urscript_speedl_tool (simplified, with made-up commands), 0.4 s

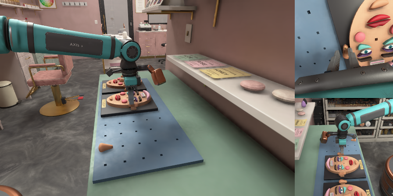R -77 338 678, 0 100 0, -22 0 98, 24. Camera 418, 0 43 90, 100 1 0

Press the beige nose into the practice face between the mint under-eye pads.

speedl(in_tool([0.063, -0.107, -0.017, 0.00, 0.00, -0.73]), a=5)
rq_move(115)
